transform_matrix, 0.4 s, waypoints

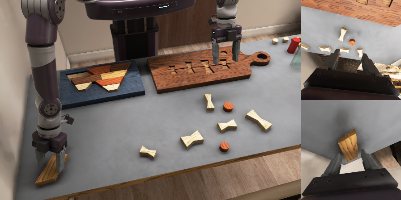R 556 -417 44, 37 -22 -90, 50 87 -1, 60. L 348 264 191, 40 0 -92, 0 100 0, 68. Base. Camera 1031 -184 828, -65 15 -75, 23 97 -1
right matrix: -0.783 0.500 0.370 0.556 0.448 0.866 -0.222 -0.417 -0.431 -0.008 -0.902 0.044; gripper: 0.060
left matrix: -0.916 0.000 0.401 0.348 0.000 1.000 -0.002 0.264 -0.401 -0.002 -0.916 0.191; gripper: 0.068
base: 0.000 0.000 0.000

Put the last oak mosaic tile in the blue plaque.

right matrix: -0.783 0.498 0.372 0.559 0.446 0.867 -0.222 -0.420 -0.433 -0.008 -0.901 0.037
left matrix: -0.916 0.000 0.400 0.348 -0.001 1.000 -0.002 0.263 -0.400 -0.002 -0.916 0.191
